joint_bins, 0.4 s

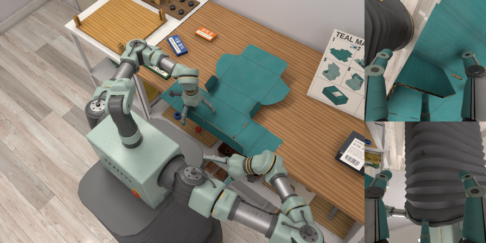R joints 63 80 -79 140 -69 68 28, 200 -169 73, -37 75 -54, -88 -11 45, 142, tips 0 -82 146, 71 41 147, -71 41 146. L joints 81 30 -85 124 -137 116 114, 393 97 12, 4 0 -100, 49 87 2, 142, tips 0 82 147, 70 -40 147, -71 -41 146. Torso joints 314. Base. Camera -248 -616 1346, 35 45 -83, 67 -74 -12

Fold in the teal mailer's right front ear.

128 127 128 127 128 129 127 255 128 128 128 128 128 128 128 128 128 128 128 128 128 128 128 128 240 128 128 129 128 128 128 128 128 128 128 128 128 128
